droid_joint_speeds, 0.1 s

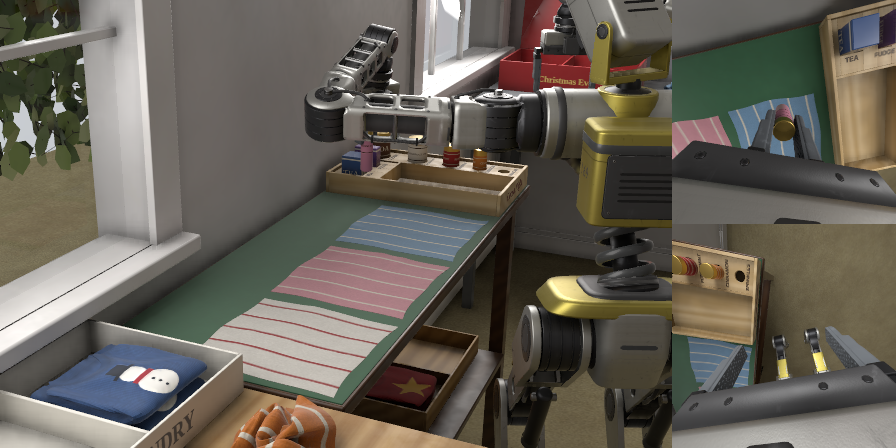R joints 119 5 -97 66 118 -98 61, 465 14 272, 0 0 -100, 0 -100 0, 110. L joints 88 90 -69 113 89 -104 63, 354 448 182, 13 11 -99, 66 -75 0, 25. Torso joints 296. Base. Camera -1559 476 678, 94 2 -34, 2 -100 1

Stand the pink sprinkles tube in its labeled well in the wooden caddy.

[-0.03, 0.02, -0.02, 0.06, -0.02, 0.05, 0.03, 0.00, 0.12, -0.69, -0.20, -0.14, -0.08, 0.01, 0.10, 0.81, 0.023, 0.000, 0.000, 0.00]
